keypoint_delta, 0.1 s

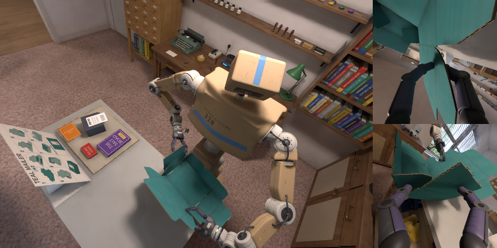R 108 943 480, 17 16 -97, -74 -64 -23, 98, tips 0 -57 146, 0 57 146. L 145 927 152, -78 30 54, -37 48 -79, 0, tips 0 7 145, 0 -7 145. Base. Camera 1932, 12 79 59, 99 -15 0

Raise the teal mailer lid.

R507503491494495496502498501t500503500i500497500 L507493508500503500502506501t500475485i500534477 B500500500
